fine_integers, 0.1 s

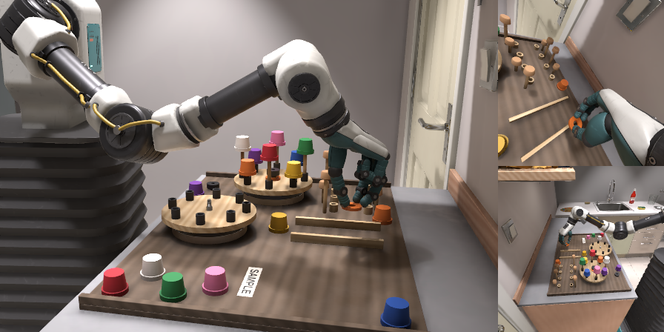R 615 -405 91, 1 0 -100, 92 40 1, 14, tips 15 32 124, 24 60 125, 6 63 125, -10 43 56, -22 42 51. Base. Camera 471 -1167 350, -3 96 -26, 100 3 0
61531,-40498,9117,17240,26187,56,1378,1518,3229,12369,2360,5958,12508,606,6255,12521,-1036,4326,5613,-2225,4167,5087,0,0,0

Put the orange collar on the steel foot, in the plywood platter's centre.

59735,-41416,10042,15868,27111,34,11,1616,4554,11959,2260,5403,12284,598,5584,12247,-1065,4272,5669,-2157,4163,5157,-11,-8,2
